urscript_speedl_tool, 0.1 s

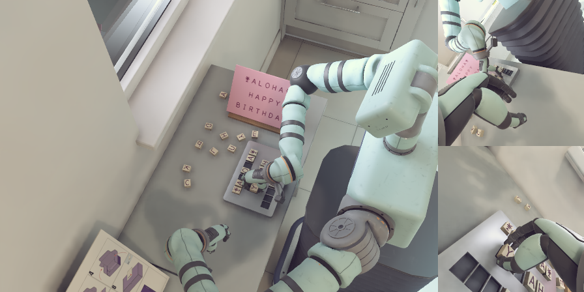R 30 1375 613, 0 100 0, -94 0 34, 21, tips 14 22 104, 18 55 105, 3 55 105. L -77 1286 408, 0 100 0, -68 0 -73, 32, tips 13 -17 104, 18 -61 105, 3 -62 105. Base. Camera 1403, -5 87 49, 100 6 0

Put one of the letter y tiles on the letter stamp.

speedl(in_tool([0.000, 0.003, 0.010, 0.00, 0.00, 0.00]), a=5) # right
rq_move(236) # right
set_thumb([-0.003, -0.011, 0.009]) # right
set_index([0.000, 0.000, 0.000]) # right
set_middle([0.000, 0.000, 0.000]) # right
speedl(in_tool([0.000, 0.000, 0.000, 0.00, 0.00, 0.00]), a=5) # left
rq_move(154) # left
set_thumb([0.000, 0.000, 0.000]) # left
set_index([0.000, 0.000, 0.000]) # left
set_middle([0.000, 0.000, 0.000]) # left
set_base([0.000, 0.000, 0.00])
